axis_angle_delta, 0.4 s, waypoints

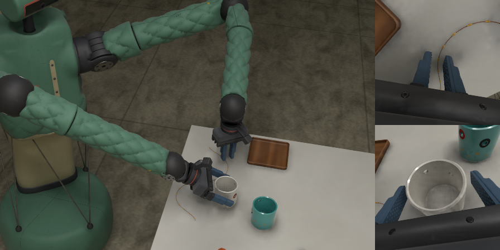R 819 429 868, 33 80 -50, 93 -38 0, 102. L 654 519 847, 0 0 -100, -2 -100 0, 20. Camera 1862 -239 2110, -70 35 -62, 42 91 3

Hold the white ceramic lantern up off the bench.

right position: 0.0 0.0 0.0; gripper: 3.5
left position: 0.0 -0.1 -1.0
